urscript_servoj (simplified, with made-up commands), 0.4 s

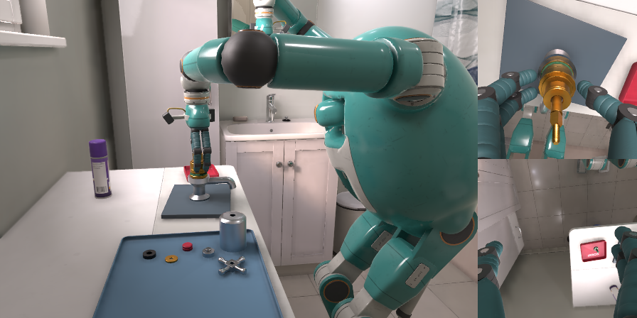R joints -60 105 124 125 -53 111 142, 275 -343 329, 0 0 -100, 0 100 0, 126, tips 0 -75 146, 12 74 147, -12 74 147. L joints 113 43 -78 96 -86 86 -2, 491 24 108, 0 0 -100, 19 -98 0, 47, tips 0 32 146, 12 -32 147, -12 -31 146. Torso joints 402. Base. Camera 469 931 374, -8 -96 -28, -100 9 0
right: servoj([-1.0400, 1.8292, 2.1601, 2.1746, -0.9199, 1.9330, 2.4798])
right: rq_move(0)
right: set_thumb([0.000, -0.075, 0.146])
right: set_index([0.012, 0.074, 0.147])
right: set_middle([-0.012, 0.074, 0.147])
left: servoj([1.9661, 0.7493, -1.3686, 1.6710, -1.5006, 1.4986, -0.0309])
left: rq_move(161)
left: set_thumb([0.000, 0.032, 0.146])
left: set_index([0.012, -0.032, 0.147])
left: set_middle([-0.012, -0.031, 0.146])
set_torso([0.402])
set_base([0.000, 0.000, 0.0000])

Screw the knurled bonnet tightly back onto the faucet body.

left: servoj([1.9837, 0.7505, -1.3924, 1.6593, -1.4776, 1.4814, 0.8511])
left: rq_move(160)
left: set_middle([-0.012, -0.032, 0.146])
